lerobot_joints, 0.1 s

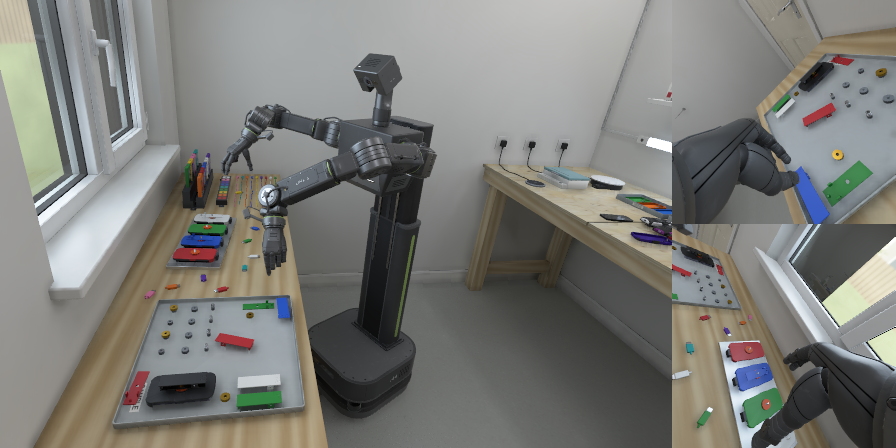R joints 102 73 -90 126 69 -75 55, 481 -268 1082, 0 -1 -100, 100 0 0, 81, tips 13 -11 103, 20 90 104, 5 89 105, -8 34 55, -18 33 50. L joints 105 15 -132 76 80 -75 121, 622 172 939, 0 1 -100, -53 -85 0, 5, tips 12 -26 105, 13 -51 105, 5 -37 63, -9 -33 56, -18 -33 50. Torso joints 734. Base. Camera 1126 983 1525, -61 -67 -42, -76 64 8
{"right_j1.pos": 102.0, "right_j2.pos": 72.5, "right_j3.pos": -89.9, "right_j4.pos": 125.7, "right_j5.pos": 69.3, "right_j6.pos": -75.4, "right_j7.pos": 55.5, "right_grip.pos": 100, "right_thumb_x.pos": 12.7, "right_thumb_y.pos": -10.7, "right_thumb_z.pos": 103.2, "right_index_x.pos": 20.0, "right_index_y.pos": 89.6, "right_index_z.pos": 103.9, "right_middle_x.pos": 5.1, "right_middle_y.pos": 89.1, "right_middle_z.pos": 105.0, "right_ring_x.pos": -8.0, "right_ring_y.pos": 34.2, "right_ring_z.pos": 55.2, "right_little_x.pos": -18.0, "right_little_y.pos": 32.9, "right_little_z.pos": 50.1, "left_j1.pos": 105.2, "left_j2.pos": 15.2, "left_j3.pos": -131.6, "left_j4.pos": 76.3, "left_j5.pos": 79.8, "left_j6.pos": -75.0, "left_j7.pos": 121.3, "left_grip.pos": 7, "left_thumb_x.pos": 12.3, "left_thumb_y.pos": -26.1, "left_thumb_z.pos": 104.7, "left_index_x.pos": 12.9, "left_index_y.pos": -51.3, "left_index_z.pos": 105.4, "left_middle_x.pos": 5.2, "left_middle_y.pos": -36.9, "left_middle_z.pos": 62.6, "left_ring_x.pos": -8.5, "left_ring_y.pos": -33.4, "left_ring_z.pos": 55.7, "left_little_x.pos": -17.6, "left_little_y.pos": -32.6, "left_little_z.pos": 49.8, "t1.pos": 734.4, "forward.pos": 0.0, "left.pos": 0.0, "turn_left.pos": 0.0}

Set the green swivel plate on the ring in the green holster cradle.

{"right_j1.pos": 102.0, "right_j2.pos": 72.6, "right_j3.pos": -89.9, "right_j4.pos": 125.7, "right_j5.pos": 69.4, "right_j6.pos": -75.4, "right_j7.pos": 55.5, "right_grip.pos": 99, "right_thumb_x.pos": 12.7, "right_thumb_y.pos": -10.8, "right_thumb_z.pos": 103.3, "right_index_x.pos": 19.9, "right_index_y.pos": 89.5, "right_index_z.pos": 103.9, "right_middle_x.pos": 5.0, "right_middle_y.pos": 89.3, "right_middle_z.pos": 104.9, "right_ring_x.pos": -8.0, "right_ring_y.pos": 34.4, "right_ring_z.pos": 54.5, "right_little_x.pos": -17.9, "right_little_y.pos": 32.9, "right_little_z.pos": 49.6, "left_j1.pos": 99.7, "left_j2.pos": 12.7, "left_j3.pos": -132.5, "left_j4.pos": 71.2, "left_j5.pos": 78.2, "left_j6.pos": -72.9, "left_j7.pos": 123.4, "left_grip.pos": 7, "left_thumb_x.pos": 12.6, "left_thumb_y.pos": -25.7, "left_thumb_z.pos": 104.5, "left_index_x.pos": 12.6, "left_index_y.pos": -51.9, "left_index_z.pos": 105.4, "left_middle_x.pos": 5.6, "left_middle_y.pos": -36.5, "left_middle_z.pos": 62.4, "left_ring_x.pos": -8.7, "left_ring_y.pos": -34.0, "left_ring_z.pos": 55.4, "left_little_x.pos": -18.1, "left_little_y.pos": -32.6, "left_little_z.pos": 49.7, "t1.pos": 734.3, "forward.pos": 0.0, "left.pos": 0.0, "turn_left.pos": 0.0}
